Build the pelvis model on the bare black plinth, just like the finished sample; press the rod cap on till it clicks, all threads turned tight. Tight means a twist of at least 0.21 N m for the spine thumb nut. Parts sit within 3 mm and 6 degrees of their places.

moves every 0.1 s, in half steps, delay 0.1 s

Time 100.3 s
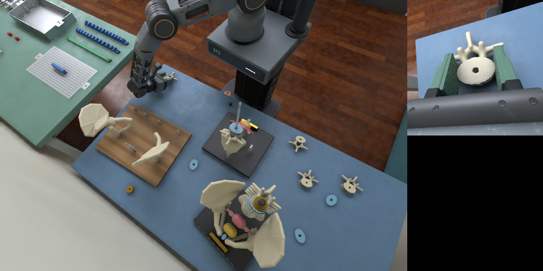C566 R439715426556550565576500435048e456619408

R499468501
R504444493499492499500
R511420478498480496500
R524408457499462492500
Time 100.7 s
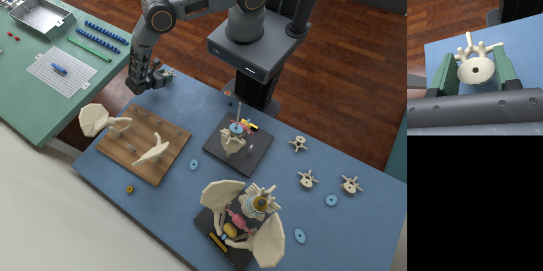C566 R440706425554551567579499438048e456611407

R537406437499444489500
R545412425501434487500
R550414419499432489500
R552414418498432490500
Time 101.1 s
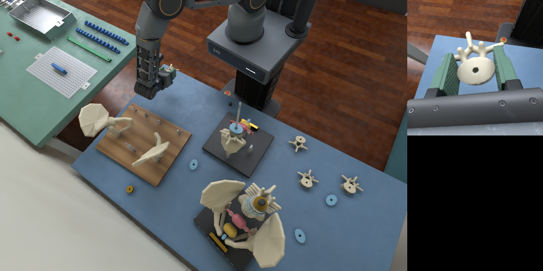C566 R448686411524548584597492477048e466589393

R552414418495434493500
R553416419494436495500
R555416417494436495500
R556416416494434498500
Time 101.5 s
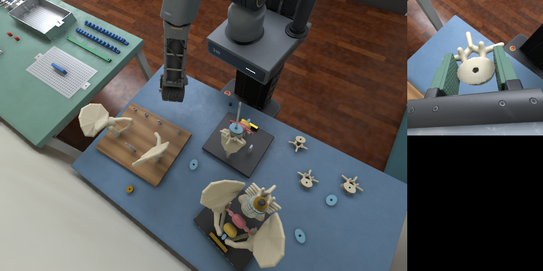C566 R460667393483552584595487528048e488568382

R557418417493432499500
R560418417493432499500
R565418418494432500500
R566418417493430502500
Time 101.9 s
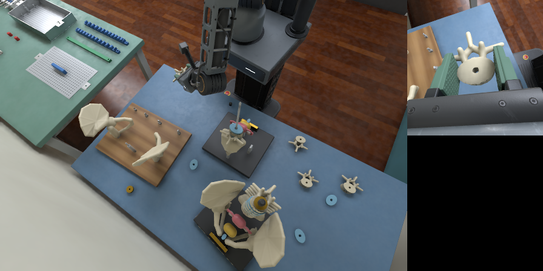C566 R475647373440556557564489577048e518548389

R567420418492428503500
R570420418490430505500
R573420421489432506500
R576420420489432506500
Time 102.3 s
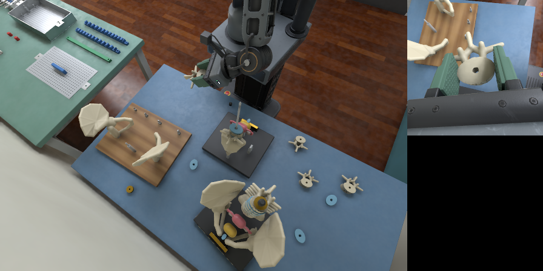C566 R489632357420557520522496597048e528540401

R579422423488430508500
R582428426489430509500
R586434427491430510500
R592446432494432510500
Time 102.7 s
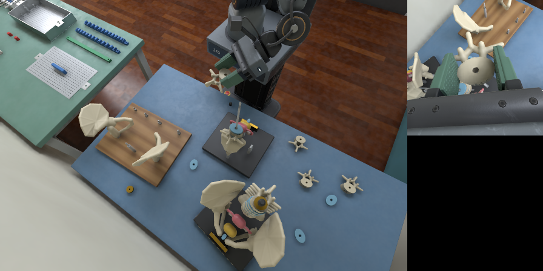C566 R507615341419551472469503595048e533535417

R594468445499434507500
R584492460503444505500
R564510476507460501500
R539514486507476498500
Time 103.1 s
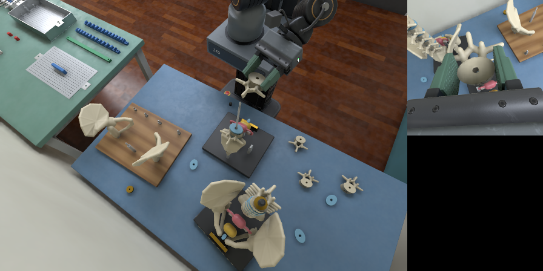C566 R526610331437548439431501572048e533534424

R515508495
hold
hold
R499500499500500500500
R487500494
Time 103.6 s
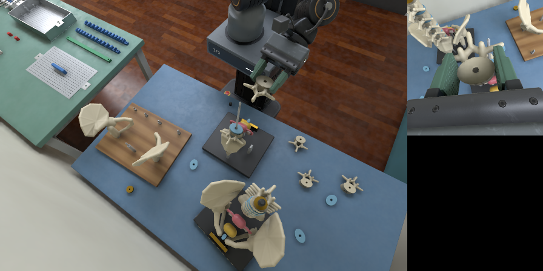C566 R529612330442550436426500567048e533534424

R466500484
R450500475501500499500
R444500469
R450502475
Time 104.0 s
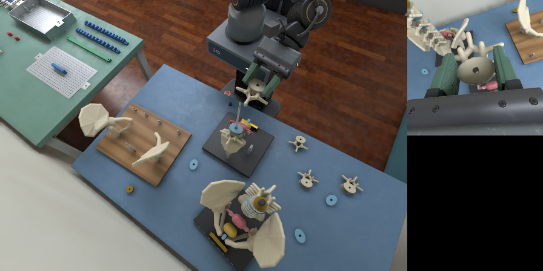C566 R523612327442550436426500567048e533534423

R465506482
R480510490
R490514496
R497520500
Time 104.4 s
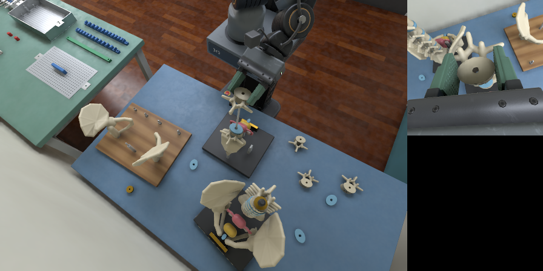C566 R515613322442551436426500567048e532535420

R500526500
R501544499
R501568499500498500500
R501584499
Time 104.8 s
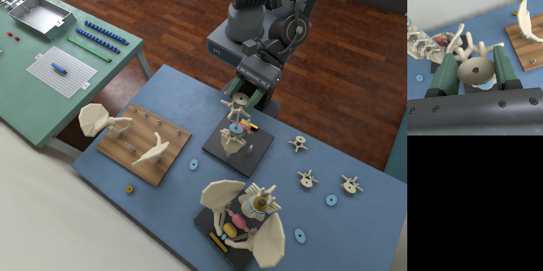C566 R515620322442551436426500567048e533536415

R501590499
R503590500
R503590500
R503582500
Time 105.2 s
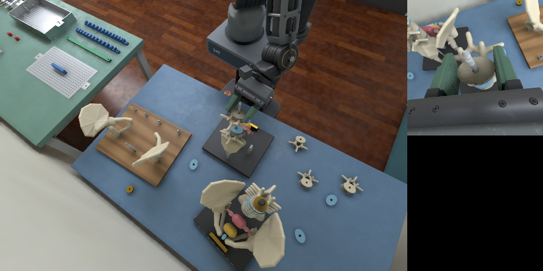C566 R514639322442550436426500567048e536541399

R501562499
R503542500
R503526500
R501514499
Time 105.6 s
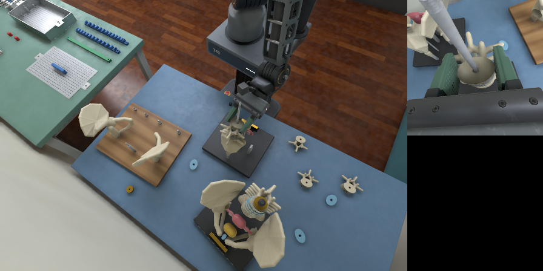C566 R514653322442550436426500567048e538549386

hold
hold
R501500499500500500510
hold
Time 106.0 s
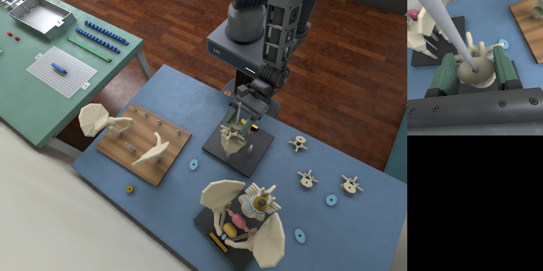C566 R514655322442550436426500567048e538550384

hold
R501498499
hold
hold
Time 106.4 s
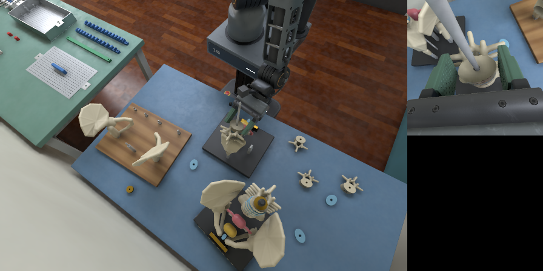C566 R515655322442550436426500567058e538550384

R506492508
R518482522
R529470534
R534458540497502500500
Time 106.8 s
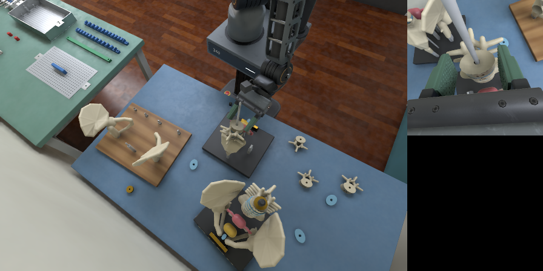C566 R517652325442550436426500567058e539549387

R529432528488514495500
R517396505478528486500
R495378488472544475500
R469378481472556465500
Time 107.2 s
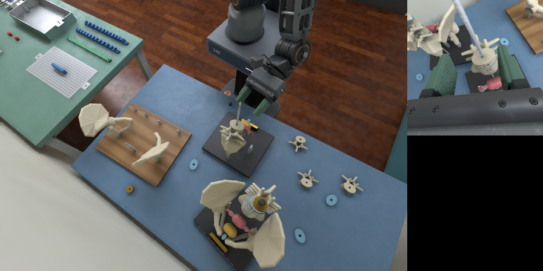C566 R523634329437547439436513576058e540541402

R442402478475564456500
R418440481480568450500
R404482482484568449500
R398520479487568448500
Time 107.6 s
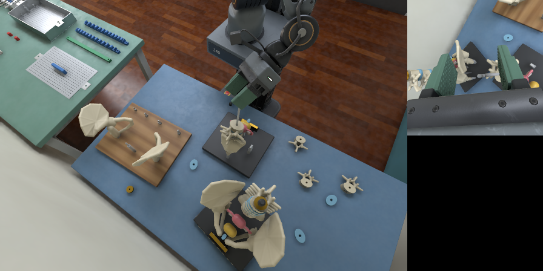C566 R509616324431562463489541590058e534537412

R402556475488568450500
R412586473489566453500
R429608475489560458500
R445624478491558462500
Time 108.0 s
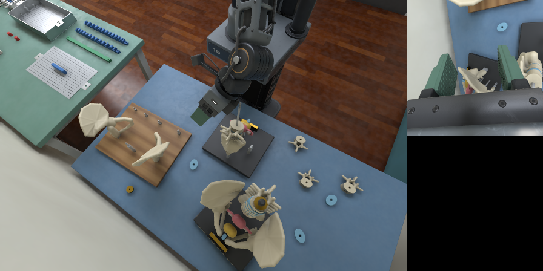C566 R489630319446583489548542577058e526542398

R461632481492556466500
R471634482492554469500
R479636484491554471500
R484638485491552474500
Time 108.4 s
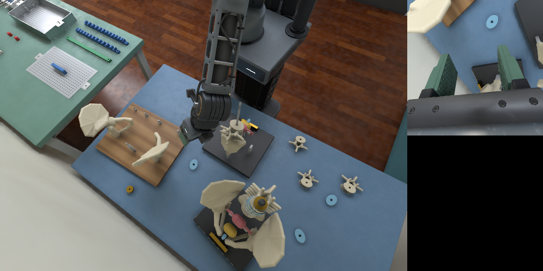C566 R480659314467594502584528546058e516556379

R485638487490552475500
R485638487490552475500
R487634488489552477500
R487626488489550479500
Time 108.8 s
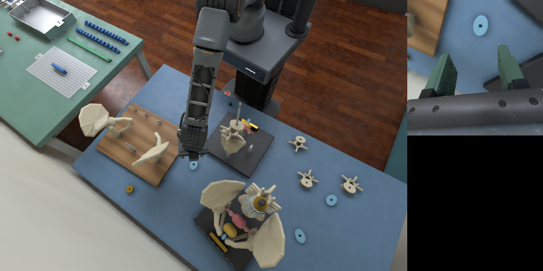C566 R476688311488599505599512507058e505576366

R490606491491542484500
R494576495494530489500
R499546499495518493500
R501520499
